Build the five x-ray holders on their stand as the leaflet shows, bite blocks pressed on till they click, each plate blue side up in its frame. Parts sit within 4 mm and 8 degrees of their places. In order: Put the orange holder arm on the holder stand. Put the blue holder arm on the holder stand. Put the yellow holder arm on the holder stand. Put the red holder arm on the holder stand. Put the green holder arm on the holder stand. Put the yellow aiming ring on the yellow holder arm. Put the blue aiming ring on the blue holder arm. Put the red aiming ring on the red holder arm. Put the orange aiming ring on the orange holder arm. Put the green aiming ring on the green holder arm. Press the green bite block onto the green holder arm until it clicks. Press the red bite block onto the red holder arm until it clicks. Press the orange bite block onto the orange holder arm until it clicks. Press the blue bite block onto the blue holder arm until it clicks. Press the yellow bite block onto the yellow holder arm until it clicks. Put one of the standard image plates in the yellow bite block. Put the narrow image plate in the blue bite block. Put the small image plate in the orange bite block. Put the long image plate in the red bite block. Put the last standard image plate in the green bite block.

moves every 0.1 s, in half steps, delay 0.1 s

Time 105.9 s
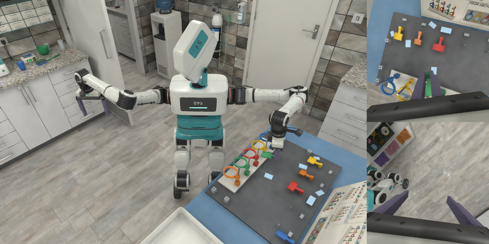C540 R365712531500600500400500507128e427660492 L605728455515599502459508409015e642673509

L387472499500540516500
L397476500501534515500
L420482499499524512500e473478475
L447494499498516510500
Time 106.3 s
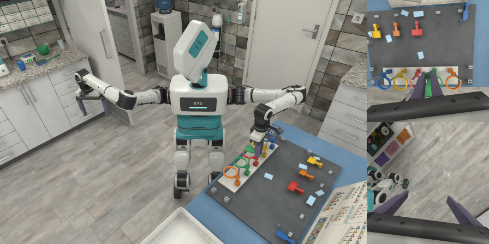C540 R365712531500600500400500507128e427660492 L582722455505600499435503424015e636668502

L473510502499510506500
L490516500
hold
hold
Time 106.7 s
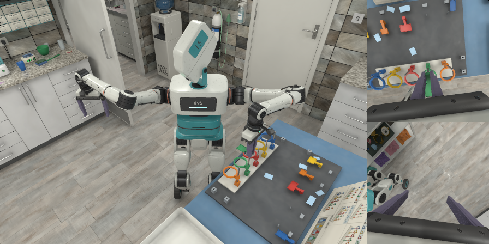C540 R365712531500600500400500507128e427660492 L577723455502600498430500428015e635668501

hold
L500504502
L501508502502500500500
L502514500
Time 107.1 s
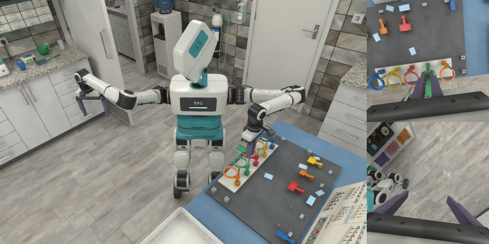C540 R365712531500600500400500507128e427660492 L577724455502600498431500428015e635668501

L502518500
L500520500
L498522500
L499522498
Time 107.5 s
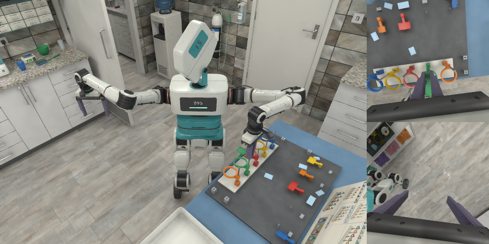C540 R365712531500600500400500507128e427660492 L577729455502600499431500428015e636670501

L500522498
L500520500
L500526500
hold
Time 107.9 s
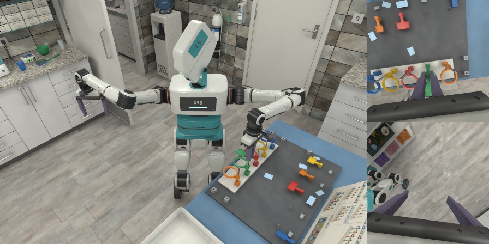C540 R364712531500600500400500507128e427660492 L577730455502600498431499428015e636671500

hold
L501524502
hold
hold
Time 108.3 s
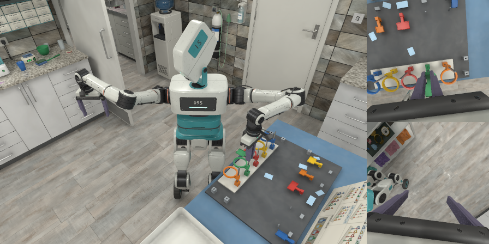C540 R364712531500600500400500507128e427660492 L577730455502600497431500428015e636671500

L502516500
L501506502
L501496502
L500488502
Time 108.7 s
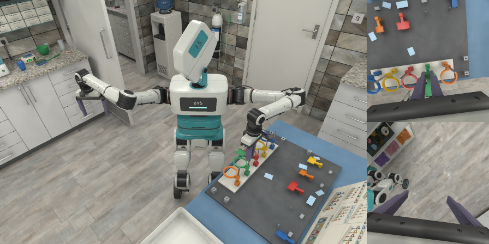C540 R365712531500600500400500507128e427660492 L577730455502600498431500428015e636671500

L500488502
hold
L500498502
hold
hold
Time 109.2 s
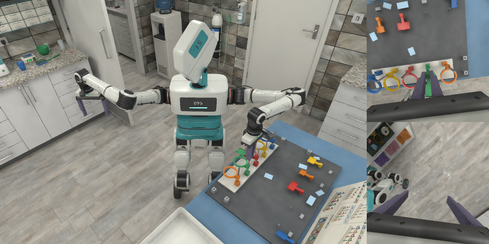C540 R365712531500600500400500507128e427660492 L577729455502600498431500428015e636670501

L500502502
L500508502
L500510502
L500510502
Le500496502
